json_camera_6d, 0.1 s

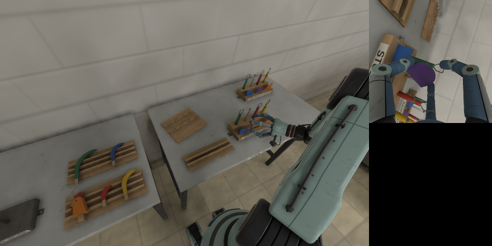R 359 0 756, -78 -22 59, -6 -90 -42, 65, tips 0 -45 146, 26 15 144, -39 24 147. Base. Camera 720, 0 -64 -76
{"arm": {"position": [0.359, 0.000, 0.756], "rotation": [-0.622, 0.368, -0.691, -0.063, -0.903, -0.424], "gripper": 0.065, "thumb": [0.000, -0.045, 0.146], "index": [0.026, 0.015, 0.144], "middle": [-0.039, 0.024, 0.147]}, "base": [0.000, 0.000, 0.000]}

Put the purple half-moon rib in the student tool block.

{"arm": {"position": [0.380, -0.013, 0.769], "rotation": [-0.690, 0.099, -0.717, 0.230, -0.909, -0.347], "gripper": 0.050, "thumb": [0.000, -0.034, 0.144], "index": [0.025, 0.015, 0.144], "middle": [-0.029, 0.009, 0.144]}, "base": [0.000, 0.000, 0.000]}
